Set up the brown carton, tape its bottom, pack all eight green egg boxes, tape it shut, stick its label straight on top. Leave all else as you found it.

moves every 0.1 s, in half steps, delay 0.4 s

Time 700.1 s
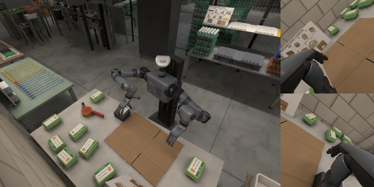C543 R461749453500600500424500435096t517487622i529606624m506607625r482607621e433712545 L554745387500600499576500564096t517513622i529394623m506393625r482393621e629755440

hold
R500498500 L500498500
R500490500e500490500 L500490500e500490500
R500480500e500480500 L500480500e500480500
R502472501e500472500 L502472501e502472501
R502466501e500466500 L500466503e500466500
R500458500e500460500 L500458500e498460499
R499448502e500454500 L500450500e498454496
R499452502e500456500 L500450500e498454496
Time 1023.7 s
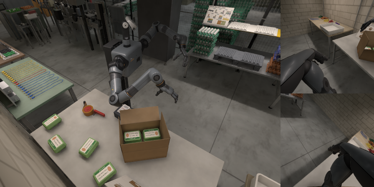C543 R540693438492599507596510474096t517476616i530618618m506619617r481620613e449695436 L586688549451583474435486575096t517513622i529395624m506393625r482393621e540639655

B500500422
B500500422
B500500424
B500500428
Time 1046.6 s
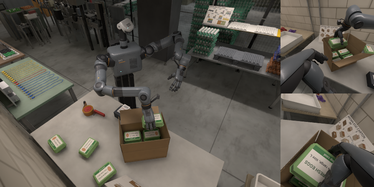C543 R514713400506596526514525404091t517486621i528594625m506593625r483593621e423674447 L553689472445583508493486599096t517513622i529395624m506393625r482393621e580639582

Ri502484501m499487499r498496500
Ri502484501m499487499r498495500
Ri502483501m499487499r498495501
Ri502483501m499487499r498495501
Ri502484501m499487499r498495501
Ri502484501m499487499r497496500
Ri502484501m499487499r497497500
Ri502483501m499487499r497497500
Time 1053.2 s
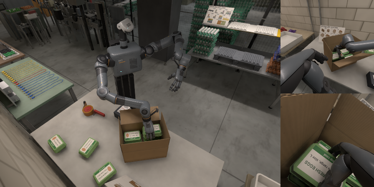C543 R514755405506596526515525404091t517486622i528594625m506594625r483593621e423692453 L553689472445583508493486599096t517513622i529395624m506393625r482393621e580639582

Rt499500500i500501500m500501500r500501500
Rt499499499i500502500m500502500r500502500
Rt499499499i500502500m500502500r500502500
R499500502498498499500i500502500m500502500r500503500
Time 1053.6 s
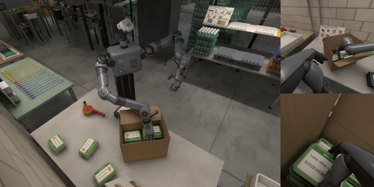C543 R514759405506596526515525404091t518486621i528594625m506593625r483593621e424694454 L553688473445583508493486599096t517513622i529395624m506393625r482393621e580639582

Rt500493496i501508499m500510500r499509500
Rt500495497i501511497m500514499r499512498
R500500500t500498498m500512498r499511498
Rt500502501r499507498
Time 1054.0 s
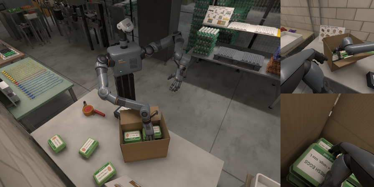C543 R514760405506596526515525404096t517483620i528598625m506596624r483595621e424694454 L553689472445583508493486599096t517513622i529395624m506393625r482393621e580639582

R501494498504500501500t500504502i501505497
R503478492516500502500t500504503
R505464486525500504500
R508460486528498503500t500502501
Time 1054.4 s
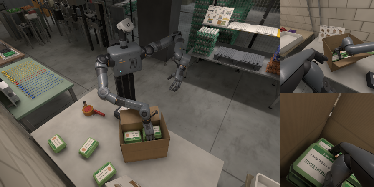C543 R514760405506596526516524404096t517479617i529606623m506609624r482607620e424694454 L553689472445583508493486599096t517513622i529395624m506393625r482393621e580639582

R507466490525498504500
R504480495
R499494502t500505502i499494502m500495502r500497502
R497502510500500500500t500510504i499489502m500489502r501491502
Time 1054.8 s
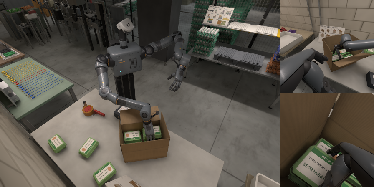C543 R514756404505593536515535407096t517482620i529607623m506611623r482610619e428691453 L553688472445583508493486599096t517513622i529395624m506393625r482393621e580639582

R495504516t500511503i499494501m500488501r501489502
R497504518t500509501i500498499m500494500r501494501
R498504519t499506500i501506498m500495500r500495500
R497504520t499504501i500502499m500499500r500495500
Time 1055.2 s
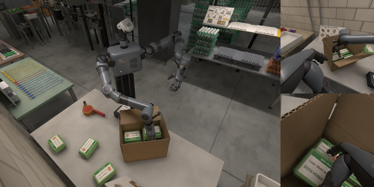C543 R515751404503589546515545412096t517486621i529603625m506609624r482609620e433687453 L553689472445583508493486599096t517513622i529395624m506393625r482393621e580639582

R498504519t500504502i500499501m500499501
Rt500507501i500494501m500496501r500496500
R500492500r500499500e501490496
R502470487m500496500r500499500e503476492
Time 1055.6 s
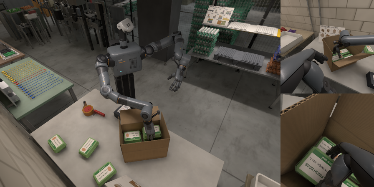C543 R514752407503589546515545412086t517497623i528600625m506600624r483600621e430688453 L553689472445583508493486599096t517513622i529395624m506393625r482393621e580639582

R504446475r500499500
R503436472t500493499i500500499m500500499r500501500
R496430472497500500500t500488499i500505499m500506500r499506500
R477420470489500502500t500484498i501510499m500511500r499510500
